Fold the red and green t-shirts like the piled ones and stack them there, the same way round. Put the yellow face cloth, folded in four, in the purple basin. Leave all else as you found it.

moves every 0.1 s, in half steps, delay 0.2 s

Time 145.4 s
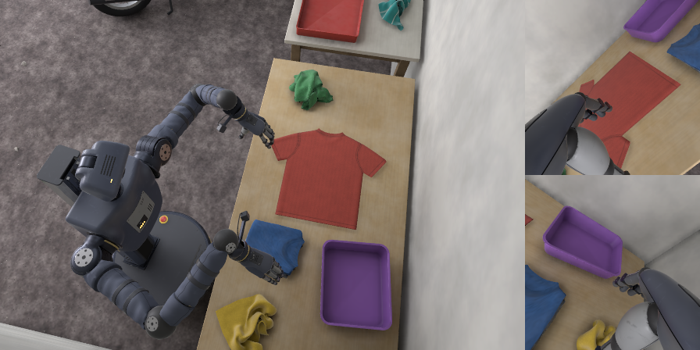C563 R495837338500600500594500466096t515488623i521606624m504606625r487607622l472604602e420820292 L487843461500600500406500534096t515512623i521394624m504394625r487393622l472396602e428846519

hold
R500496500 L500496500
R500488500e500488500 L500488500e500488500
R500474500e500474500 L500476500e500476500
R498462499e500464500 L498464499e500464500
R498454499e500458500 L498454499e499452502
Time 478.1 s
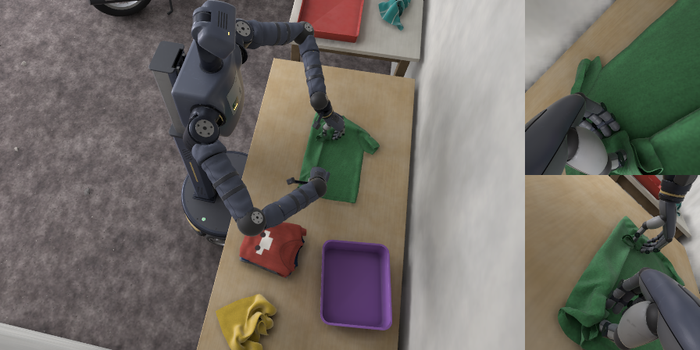C563 R546892439501600503523497597016t515531624i521562625m504563625r487563622l472565609e486814368 L568894499486599504405486528027t515474624i521433625m504432625r488432621l472430609e537824581

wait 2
Rt500504500i500497500m500496500r500496500l500495500 Lt500496500i500504500m500504500r500504500l500504500
Rt500505500i500496500m500495500r500495500 L497500501t500495500m500505500l500505500
Ri500495500m500495500r500495500l500495500 Lt500495500i500504500m500505500r500505500l500505500
Rt500504500i500495500m500495500r500495500l501494500 L497498501t500496500i500505500m500505500r500505500l500505500
Rt500504500i500495500m500495500r500495500 L497498501t500496500m500505500r500505500l500505500
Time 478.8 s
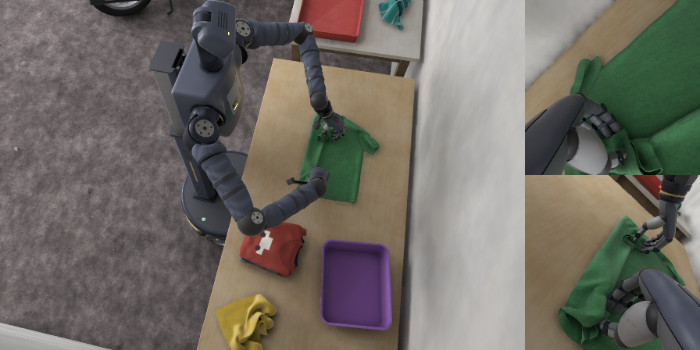C563 R546892439501600503523497597011t515534624i521560625m504560626r487560622l472561609e486815368 L568894499486599504405486528021t515472624i521435625m504435625r488435621l472433609e537824581

Rt500504500i500495500m500494500r500495500l500494500 Lt500496500i500505500m500505500r500505500l500505500
Rt500504500i500495500m500494500r500494500l500495500 L497500501t500496500i500505500m500505500r500505500l500505500
Rt500504500i500495500m500494500r500495500l500495500 Lt500496500i500505500m500505500r500505500l500505500
Rt500505500i500494499m500495500r500495500l500496500 L497500501t500495500i500505500m500505500r500505500l500506500
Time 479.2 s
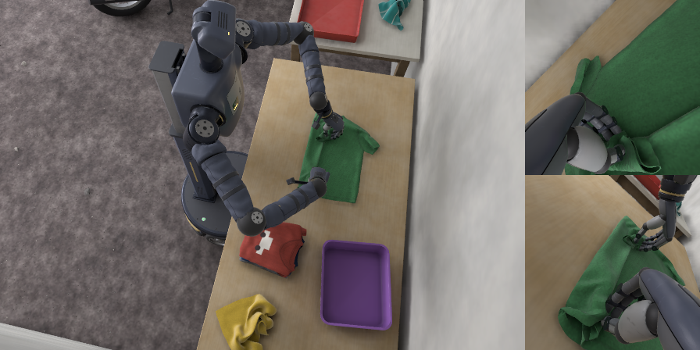C563 R546892439501600503523497597000t515539624i521555626m504554626r487554622l473555609e486815368 L568894499486599504405486528011t515467624i521440625m504441625r488441621l472439609e537824582

Rt500507499i500493498 L497500501t500495500i500505500m500506500r500505500l500506500
Lt500495500i500506500m500506500r500505500l500506500
Rt501509497i499493497m500497498 Lt500494499i500506499m500506499r500505500l500505500
Rt502522491i498486495m500494496 Lt500492499i499507498r500504500
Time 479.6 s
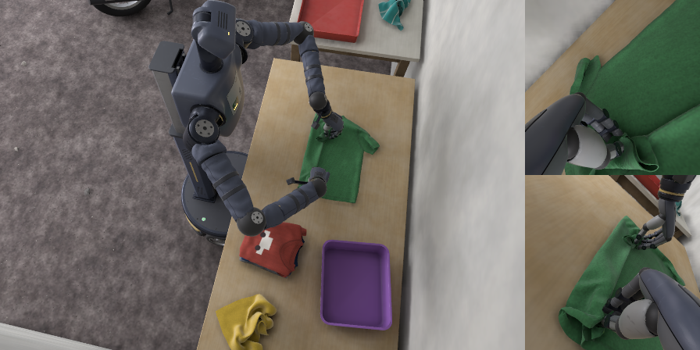C563 R546892439501600503523497597000t515539626i522553626m504548626r487548622l472550610e486815368 L567894499486599504405486528001t515463625i521446626m504447626r488447622l472446609e536824582

Rt504534483i497479491m501490494 Lt501489497
Rt505537480i497477489m501490494 Lt502476491i498513495m501508496
Rt505535481m502491495 Lt504464482i498520491m501512493
Lt505462480i498522490m501513493
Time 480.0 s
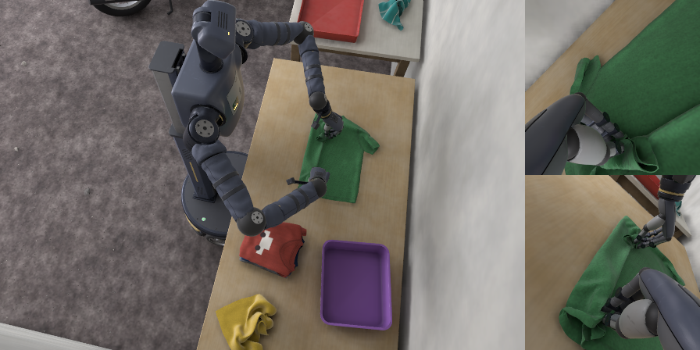C563 R546892439501600503523497597000t514542625i522552626m503546625r487547622l472549609e486815368 L567894499486599504405486528000t515463626i521448626m504449627r488452622l472451610e536824582

Lt505462480
hold
Rm502494496
hold
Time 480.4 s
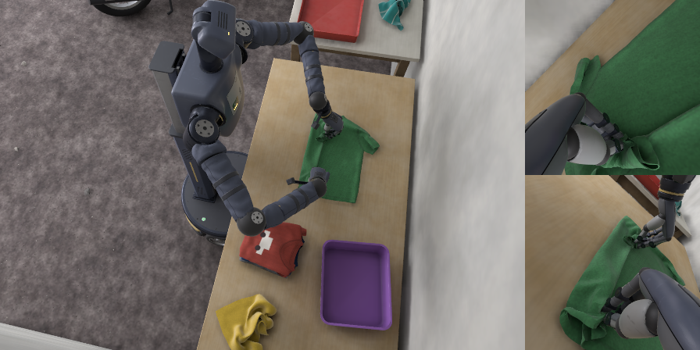C563 R546892439501600503523497597000t514543624i522552626m503544624r487547622l472549609e486815368 L567894499486599504405486528000t516460625i521448626m507450626r488453622l472451609e536824582

R501498498 L504496500498496499500
R502498492 L511490502498490496500
R505496487 L514484504499486495500
R505496487502498501500 L515482502499486495500
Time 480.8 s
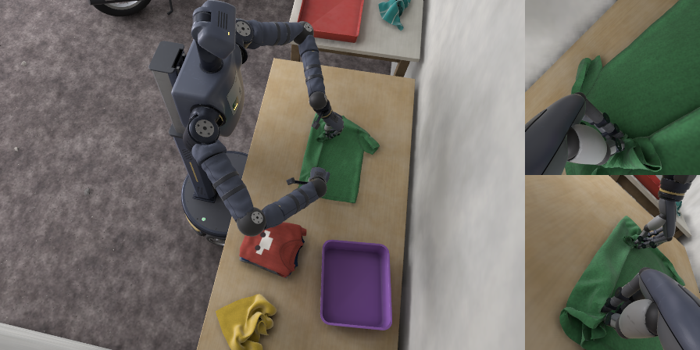C563 R546892438501600503523497597000t514543624i522553626m503544624r487547622l472549609e486815368 L568894499487599503404487526000t517460625i521448626m508450626r488453622l472451609e536824582

R503496488 L516482500499486495500e508492495
R503498488 L516484500500486493500
R503498490 L513486501499490495500
R501498494
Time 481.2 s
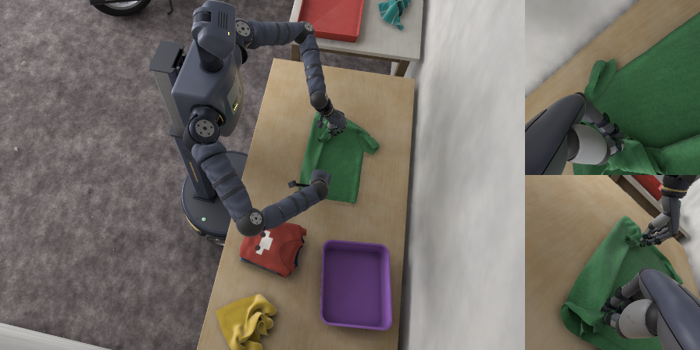C563 R547891435500600504522496598000t514543624i522553626m503544624r487547622l472549609e485815368 L572890499491600501402491515000t517460625i521448626m508450626r488453622l472451609e537824582

hold
hold
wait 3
L502500501501496498500
R501500498 L506500501501490498500
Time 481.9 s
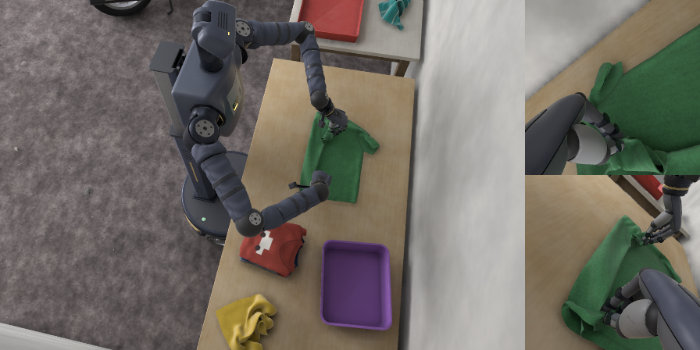C563 R548891434500600504522496598000t514543624i522553626m503544624r487547622l472549609e484815367 L573889499493600500401493512000t517460625i521448626m508450626r488453622l472451609e537823581

R501500494 L508500502502486501500
R502500492500502500500 L512500503502482501500
R501502491 L514500504500478500500
R501502491e499492497 L516502505501476498500
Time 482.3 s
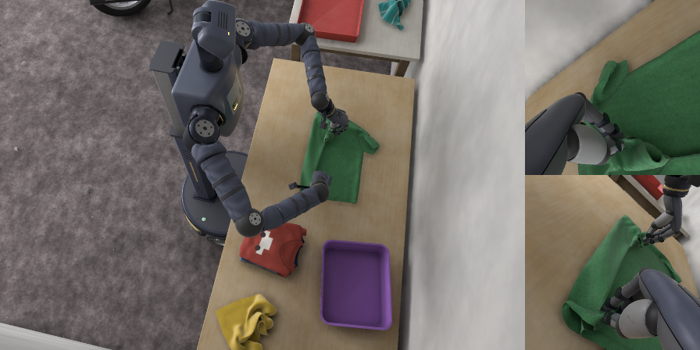C563 R548891433500600504522496597000t514543624i522553626m503544624r487547622l472549609e484815367 L574889500493600500400493505000t517460625i521448626m508450627r488453622l472451609e538824580

R501502491498500499500 L513504505501476498500
R501502491 L515504506500474500500
R498504492 L514508504500474500500
R498506492 L511512504500474500500
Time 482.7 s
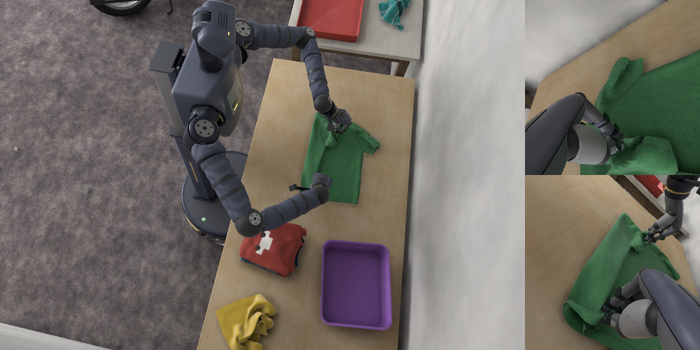C563 R548891432501600503523497597000t514543624i522553626m503544624r487547622l472549609e484814367 L578889501493600499401493486000t517460625i521448626m508450627r488453622l472451609e538826576

R498508492 L510514503500478500500
R498508492 L510514503501480498500
R499506495 L507512504501484498500
R499504497 L503508502500490500500
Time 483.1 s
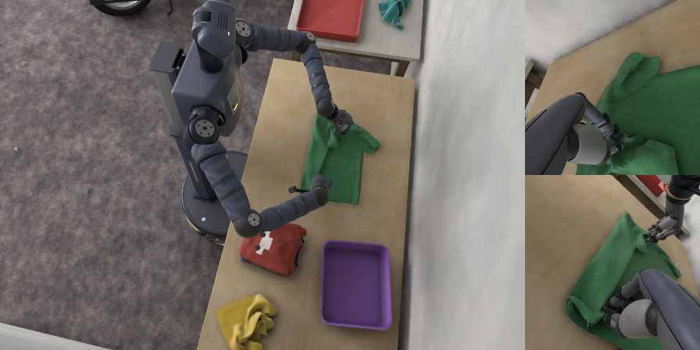C563 R548893430501600503523497597000t514543624i522553626m503544624r487547622l472549609e483814366 L580892501493600498405493469000t517460625i521448626m508450627r488453622l472451609e539829573

hold
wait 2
L500500500
L499502502
R500502500 L494502503e502494504
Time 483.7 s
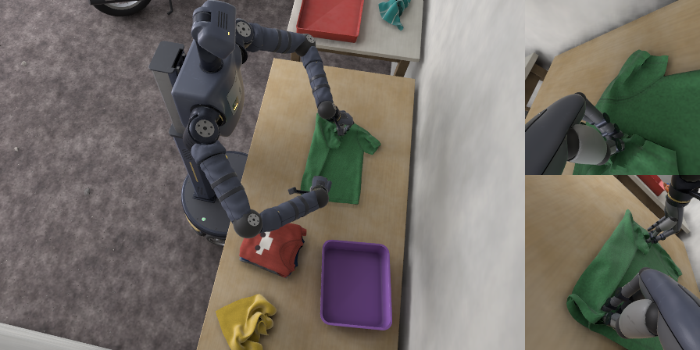C563 R548893429501600503523497597000t514543624i522553626m503544624r487547622l472549609e483815366 L581893502494600498407493463000t517460625i521448626m508450627r488453622l472451609e539830571

L490502506
L490500506500502500500
L490500506
R499500502 L489500503500502500500
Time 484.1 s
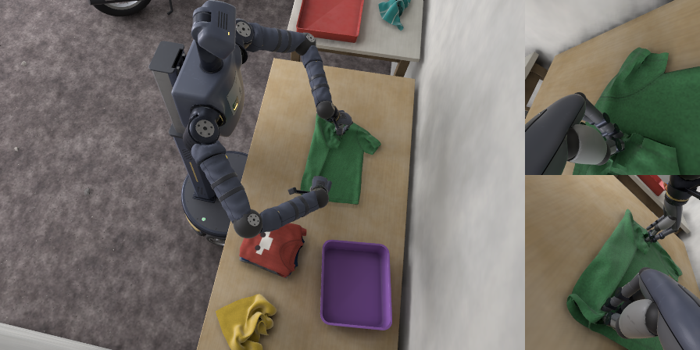C563 R548894429501600503523497597000t514543624i522553626m503544624r487547622l472549609e483815367 L580894502494600498407493463000t517460625i521448626m508450627r488453622l472451609e539829571

L489502503500504500500
L488502505
R500500500503500499500 L491502504
hold
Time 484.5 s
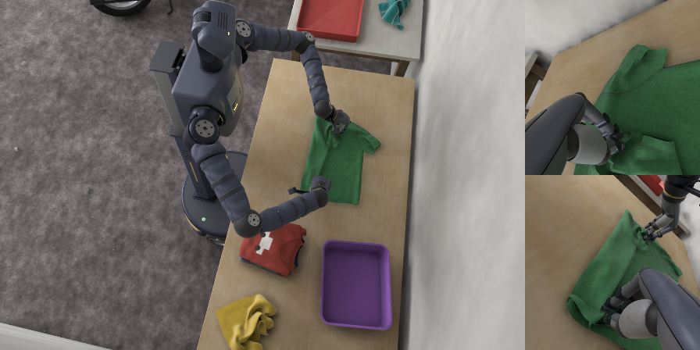C563 R548894430501600503523497597000t514543624i522553626m503544624r487547622l472549609e483815367 L577894503494600498406494465000t517460625i521448626m508450627r488453622l472451609e538830573

R498500499500500500500
R500500500
hold
hold
